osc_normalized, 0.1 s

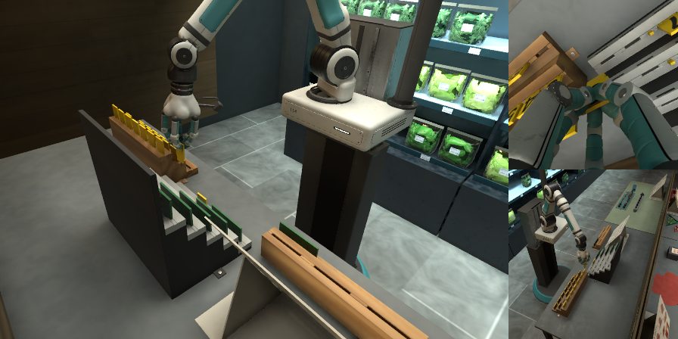R 501 -181 165, 11 -1 -99, 99 -1 11, 11, tips 0 -8 145, 11 -3 147, 8 14 147, -8 14 147, -11 -3 148. Base. Camera 925 573 627, -58 -61 -55, -74 68 3

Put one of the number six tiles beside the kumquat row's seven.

[0.031, 0.102, -0.089, 0.000, 0.000, 0.000, 1.00, 0.000, 0.000, 0.000, 0.000, 0.000, 0.000, 0.000, 0.000, 0.000, 0.000, 0.000, 0.000, 0.000, 0.000, 0.000, 0.000, 0.000, 0.000]
